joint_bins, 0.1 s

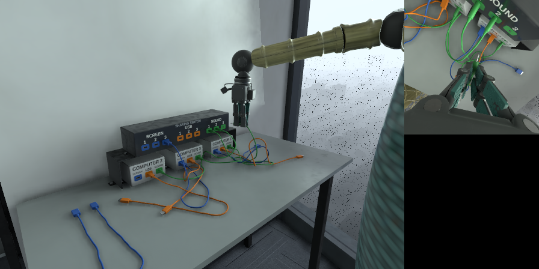R joints 113 46 62 94 -75 -78 18, 802 -281 182, 1 0 -100, 42 -91 0, 9. Torso joints 620. Camera 79 353 430, 81 -50 -30, -53 -85 -2

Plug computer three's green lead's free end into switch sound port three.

126 126 127 121 129 129 139 0 128
